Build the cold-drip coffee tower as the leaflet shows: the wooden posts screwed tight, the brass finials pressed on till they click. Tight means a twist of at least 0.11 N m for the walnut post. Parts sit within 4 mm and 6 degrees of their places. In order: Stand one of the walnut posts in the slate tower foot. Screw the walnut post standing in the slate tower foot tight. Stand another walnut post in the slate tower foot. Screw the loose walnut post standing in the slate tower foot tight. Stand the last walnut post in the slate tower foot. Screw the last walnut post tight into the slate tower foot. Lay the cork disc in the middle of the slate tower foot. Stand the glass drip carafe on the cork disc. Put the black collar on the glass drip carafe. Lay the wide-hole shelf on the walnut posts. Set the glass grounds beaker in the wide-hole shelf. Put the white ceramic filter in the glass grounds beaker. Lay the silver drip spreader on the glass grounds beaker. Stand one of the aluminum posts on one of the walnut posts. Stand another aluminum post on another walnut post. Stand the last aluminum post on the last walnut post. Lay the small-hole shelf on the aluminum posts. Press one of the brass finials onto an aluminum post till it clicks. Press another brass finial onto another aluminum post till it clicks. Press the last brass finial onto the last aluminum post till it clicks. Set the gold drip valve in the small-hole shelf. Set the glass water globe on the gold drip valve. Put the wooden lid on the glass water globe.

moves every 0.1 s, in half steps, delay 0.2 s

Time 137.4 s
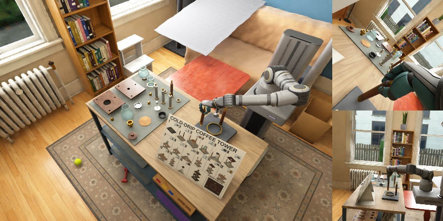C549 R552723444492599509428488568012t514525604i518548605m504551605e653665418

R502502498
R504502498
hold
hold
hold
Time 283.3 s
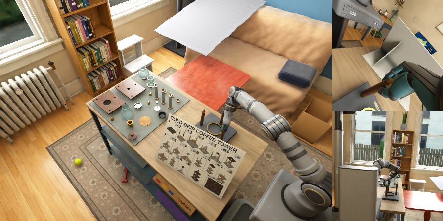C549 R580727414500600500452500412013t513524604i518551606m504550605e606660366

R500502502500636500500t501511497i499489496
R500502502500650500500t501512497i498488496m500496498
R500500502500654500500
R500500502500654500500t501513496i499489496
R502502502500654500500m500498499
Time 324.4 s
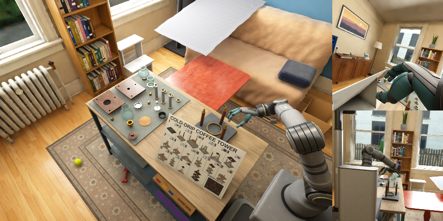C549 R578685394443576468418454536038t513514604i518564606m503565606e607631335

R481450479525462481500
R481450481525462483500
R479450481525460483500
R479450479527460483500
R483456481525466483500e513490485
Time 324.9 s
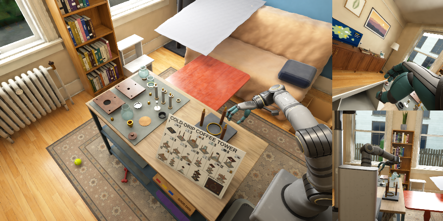C549 R574675390462588470408462505038t513514604i518564606m503565605e610628330

R489470487517478489500
R494486494508488494500
hold
hold
hold
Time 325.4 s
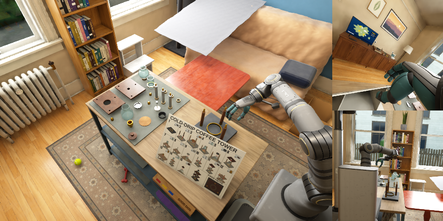C549 R572670387473593475406469486038t513514604i518564606m503565606e611627328

R494486494508488494500
R487470485517476489500e512492493
R477456473523466485500e521488487
R470450462525462483500
R459446448527462481500
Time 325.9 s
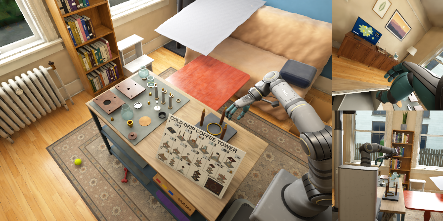C549 R571666385480596479407475475038t513514604i518564606m503565606e612626327

R447446433527462481500
R434448417525466483500
R423452402521470485500
R417458394517476489500
R414464387512480493500
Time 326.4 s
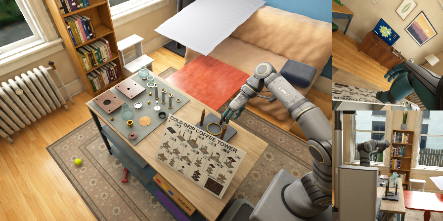C549 R561655372495600494414493450038t513514604i518564606m503565606e615624321

R412472387508486496500
R412478385504492496500
R410482385502496498500
R412484385
R412486385
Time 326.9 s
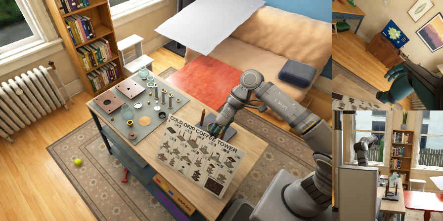C549 R543649350501600500419501441038t513514604i518564606m503565606e614624313

R414488385
R416490384
R422490380
R432490374
R445490367
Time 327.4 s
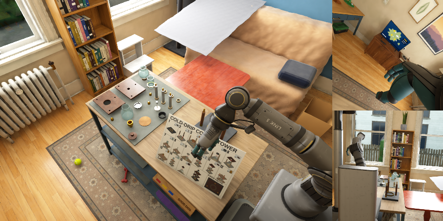C549 R526646327501600501419501441038t513514604i518564606m503565606e608628307

R461492364
R473494360
R487494369
R496496382
R505498410
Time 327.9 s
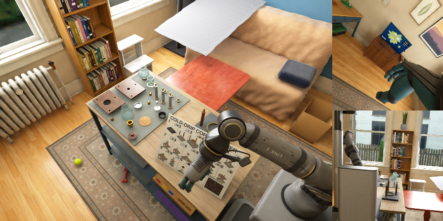C549 R517644300501600500419501441038t513514604i518564606m503565606e605631299

R507500438
R506502466
hold
hold
R502502502
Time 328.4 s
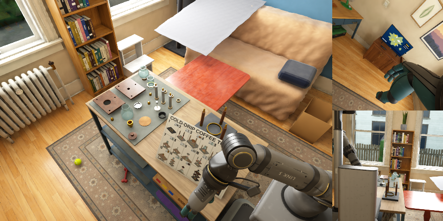C549 R518643286500600500419500441038t513514604i518564606m503565606e607631295

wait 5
R502502504
hold
hold
R502502504e492508492
Re485518479
Re478528469
Re472534469
Re469538470
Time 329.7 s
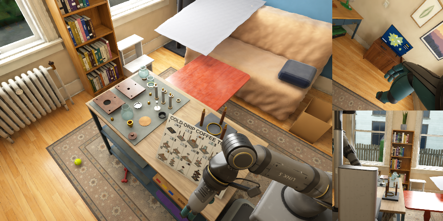C549 R518643287500600500419500441038t513514604i518564606m503565606e606633292

Re465542474
Re463544480
Re461546486
Re460546492
R502508506498502500500e464542496
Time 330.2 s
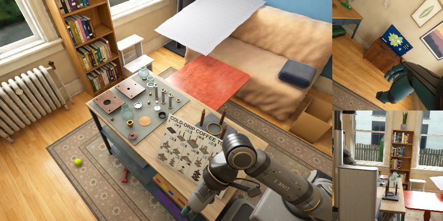C549 R518643287500600500419500441038t513514604i518564606m503565606e599641287

R495524516498508500500e476534491
R488544529498516500500e485532483
R479570549500526500500
R473592563500536500500
R472610569500542500500
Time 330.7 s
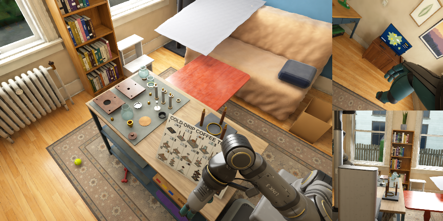C549 R517647289500600499416500445038t513514604i518564606m503565606e595650283

R474618569500548500500
R483620561500550500500
R493620552502552500500e504576452
R504620540502552500500e515582447
R515620529502552502500e525586443
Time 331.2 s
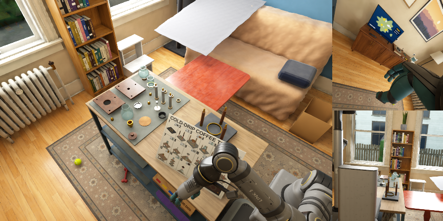C549 R512668301500600499404499472038t513514604i518564606m503565606e594662274

R527620517502552502500e537586442
R536618506500552500500e545588444
R542612500500548500500
R540598496500542500500
R532578496502532500500
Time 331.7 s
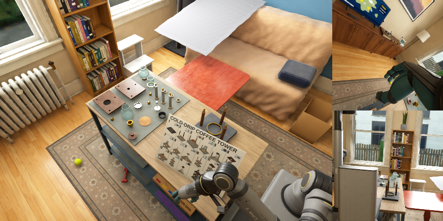C549 R515691305499600499400499508038t513514604i518564606m503565606e601680263

R524552497502520500500
R512530499
R506514500500504500500
R502506502
hold
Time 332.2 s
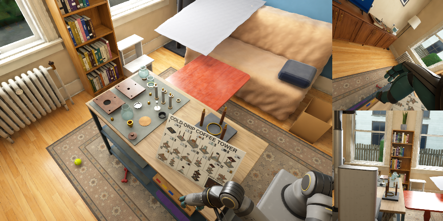C549 R521704304498600500403498525038t513514604i518564606m503565606e607688259

hold
Re494504504
Re488522509
Re485540513
Re483536515
hold
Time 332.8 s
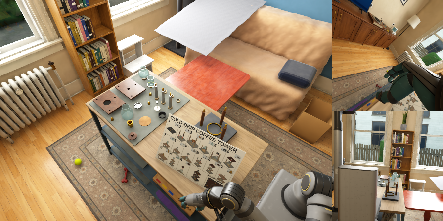C549 R521704304498600500403498526038t513514604i518564606m503565606e606691260

hold
hold
hold
B500504500
B499514500
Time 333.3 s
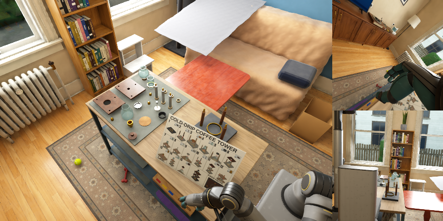C549 R521704304498600500403498526038t513514604i518564606m503565606e605694261

B497528500
B496541500
B495552500
B495561500
B494566500
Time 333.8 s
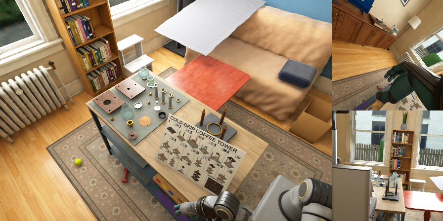C549 R511704293498600500403498526038t513514604i518564606m503565606e596694249

B494567500
B494564500
B495558500
B496548500
B497537500
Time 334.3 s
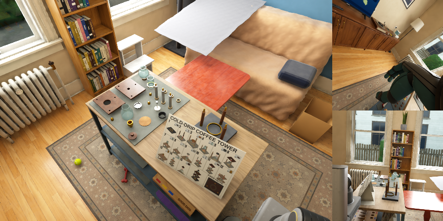C549 R491704267498600500403498526038t513514604i518564606m503565606e575694224

B498523500
B499510499
B499504495
B499506489
B499510482
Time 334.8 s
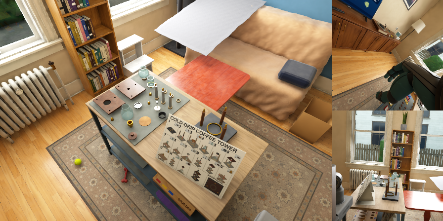C549 R485704260498600500404498526038t513514604i518564606m503565606e568694216

B499515475
B499519468
B499523462
B499527455
B498531448
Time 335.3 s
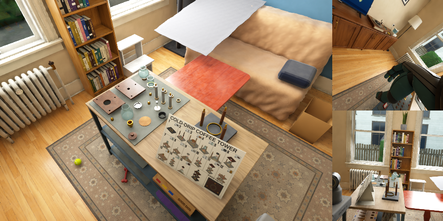C549 R480704266498600500406498535038t513514604i518564606m503565606e559694214

B498535442
B499538437
B499541432
B499544427
B499546423
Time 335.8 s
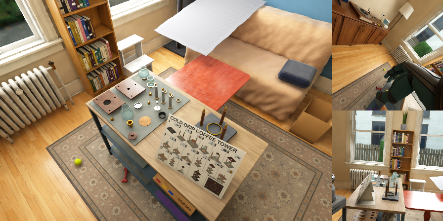C549 R471704280498600501415498553038t513514604i518564606m503565606e538694214

B499548419
B499550416
B499552413
B499554411
B499555409
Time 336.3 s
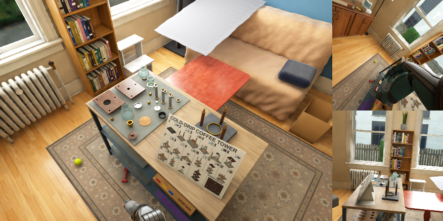C549 R465704303499600501434498575038t513514604i518564606m503565606e511694220

B499555408
B500555408
B500555408
B499555409
B499554409
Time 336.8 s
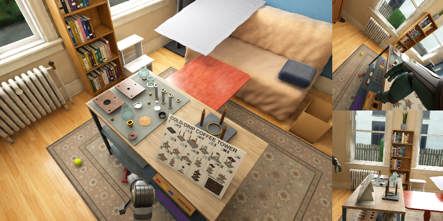C549 R464704328500600502461498592038t513514604i518564606m503565606e483694237

B500553411
B499552414
B499550417
B499548420
B499545424
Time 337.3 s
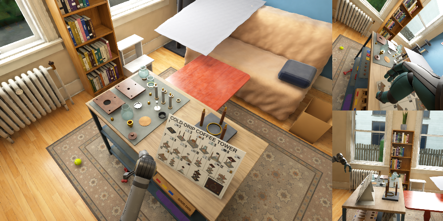C549 R474704354500600502490498600038t513514604i518564606m503565606e463693261

B498542429
B498539434
B499537439
B500533445
B499530451
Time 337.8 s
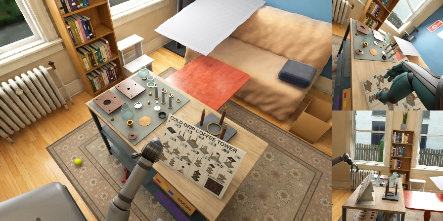C549 R486703368500600503515498599038t513514604i518564606m503565606e453693284

B499526457
B498522463
B499518470
B499513477
B499509485
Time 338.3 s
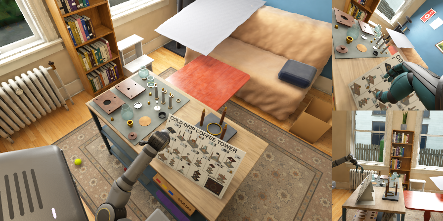C549 R494704378500600502529498596038t513514604i518564606m503565606e450693299

B499505492
B501506497
B503514499
B505529500
B508543499
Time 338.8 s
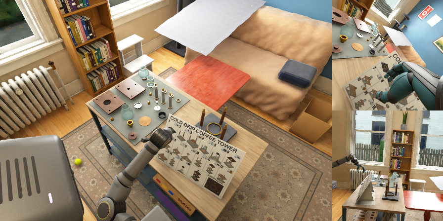C549 R496704381500600502532498595038t513514604i518564606m503565606e449693303

B510554499
B512561498
B512563498
B513561497
B512555497
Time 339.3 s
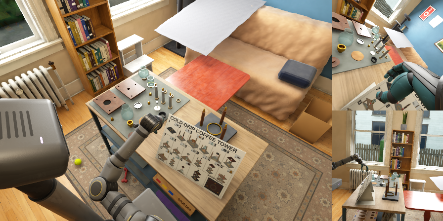C549 R483704404500600502532498595038t513514604i518564606m503565606e434693326

B510545498
B507531499
B503515500
hold
hold
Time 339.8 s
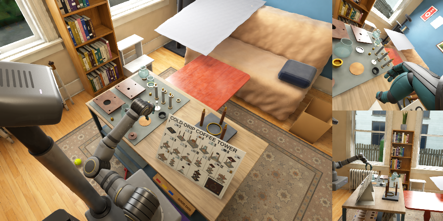C549 R473704422500600501533499594038t513514604i518564606m503565606e424694342

hold
hold
hold
hold
R497494514500494500500e494474498
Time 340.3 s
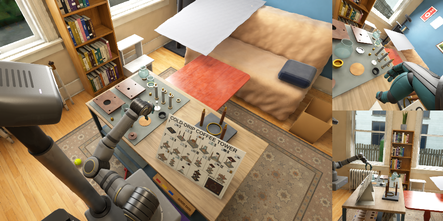C549 R473704421500600502533498594038t513514604i518564606m503565606e424694342

R493482526500488500500e496456502
R488462543498478500500e505440514
R483448559498470500500
R480436571498462500500
R478432577498460500500
R478434573498460500500
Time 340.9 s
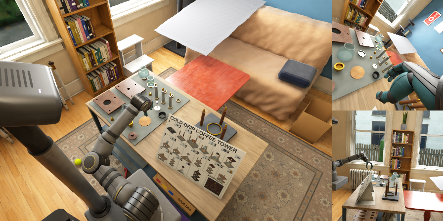C549 R470698427500600501521499598038t513514604i518564606m503565606e427684347

R481442565500466500500
R485456549500474500500
R490470536502482500500
R495484522
hold
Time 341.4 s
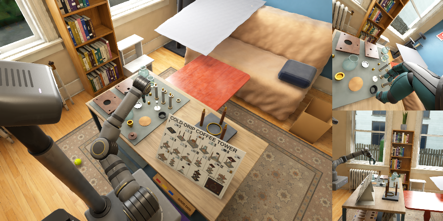C549 R467686439500600499498501600038t513514604i518564606m503565606e437673354

R500500508500498502500
hold
hold
hold
hold
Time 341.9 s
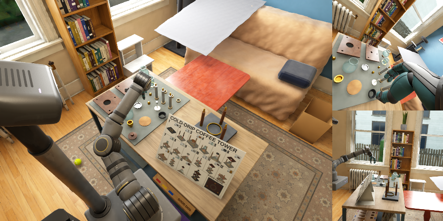C549 R466684441500600500494500600038t513514604i518564606m503565606e438672355

R506500506502498500500
R515496511508494502500
R529492518514492505500e500474492
R543490524522488507500e505458490
R553488529528486509500e511444489
R560490531536484510500e515430485
